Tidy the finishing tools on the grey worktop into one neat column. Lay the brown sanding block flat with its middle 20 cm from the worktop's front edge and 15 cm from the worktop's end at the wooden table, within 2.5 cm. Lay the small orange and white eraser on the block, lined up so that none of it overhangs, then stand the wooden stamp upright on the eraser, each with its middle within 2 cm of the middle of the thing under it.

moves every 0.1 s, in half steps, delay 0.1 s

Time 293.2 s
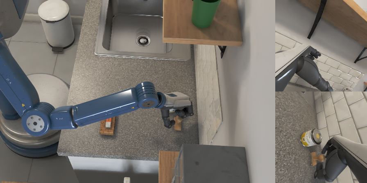C557 R554820417530589466575500566026t524533654i523600657m509561605r486557594l470556584e410786401 L536735531534533412407524473136t521515675i530352677m506351678r482350673l460353646e434783655

hold
R498498501t500503500i500498500
Rt501506500i501495500
Ri501495500
Ri501495500
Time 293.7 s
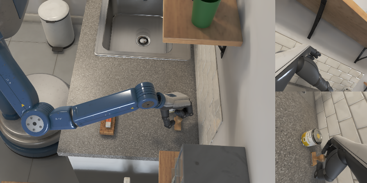C557 R554820417531589466575500566023t524536654i524598657m509561605r486557594l470556584e409786401 L536735531534532412407524473136t521515675i530352677m506351678r482350673l460353646e433783655

Rt500502500i500495500
Ri500495500
Rt500502500i501495500
Rt500503500i501495500
Rt500503500i500499500
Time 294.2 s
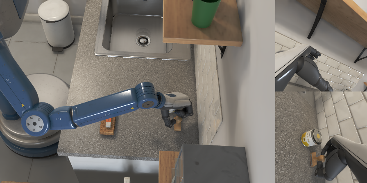C557 R554820417531589466575500566015t524540655i525591657m509561605r486557594l470556584e409786401 L536735531534532412407524473136t521515675i530352677m506351678r482350673l460353646e433783655

Rt500500499i500498499
Rt500502498i500496497m500500497r500500497l500500498
Rt500505498i501493497m500500495r500500496l501500496
Rr500500496
R497486503t501507498i501493498m500500495r500500496l501501496
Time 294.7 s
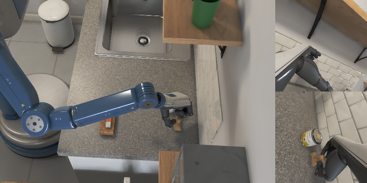C557 R554820417531589466575500566013t524541654i525589656m509562602r486557591l470556582e409786401 L536735531534532412407524473136t521515675i530352677m506351678r482350673l460353646e433783655

R494472502m500500496r500500496l501501497
R488456502t501507498m500500496r500500496l501501497
R473446500m500500496r500501496l500501497
R444448501m500500496r500501496l500501497
R415458501m500500496r499501496l500501497
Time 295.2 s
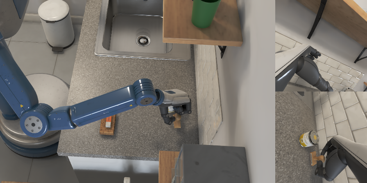C557 R552813417531589465575500566012t525542654i525588656m509562596r486557585l470557577e408785399 L536735531534532412407524473136t521515675i530352677m506351678r482350673l460353646e433783655

R398472500m500501496r499501496l500501497
R394482502501502502500
R394488502
R394490502m500502498r500502499l500501499e424500465
R393490500
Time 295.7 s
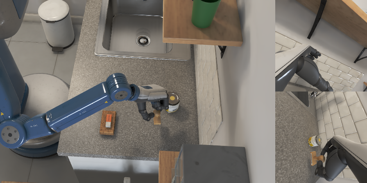C557 R527805417532588465575499566012t525542654i525588656m509563590r486558581l469559573e388785386 L536735531534532412407524473136t521515675i530352677m506351678r482350673l460353646e433783656

R393492500
R393490500499502504500r499502499
R392492502
R396492501e419478475
R400494502501502504500e422494491
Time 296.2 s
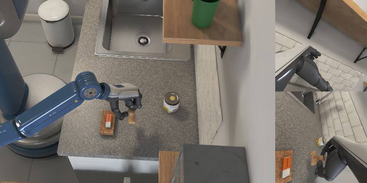C557 R499803417532588465575499566013t525542654i525588656m509564589r485561579l469560572e363780376 L536735531534532412407524473136t521515675i530352677m506351678r482350673l460353646e434783656

R406502502e425506502
R415512501499502504500e430504505
R440522502
R469528501
R490524501
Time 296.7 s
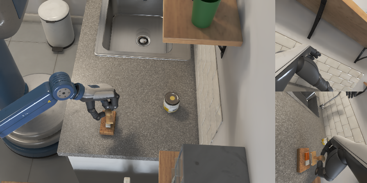C557 R477804417532588465576498565013t525542654i525588656m509564589r485561579l469560572e341780375 L536735531534532412407524473136t521515675i530352677m506351678r482350673l460353646e434783655

hold
hold
hold
hold
hold
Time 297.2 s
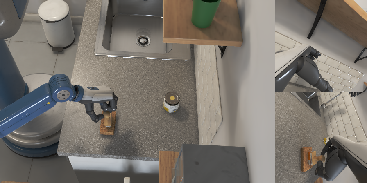C557 R476808416530589465576500565013t525542654i525588656m509564589r485561579l469560572e339781376 L536735531534533412407524473136t521515675i530352677m506351678r482350673l460353646e434783655

hold
R499502503
R499504503
R497504503
R497502503
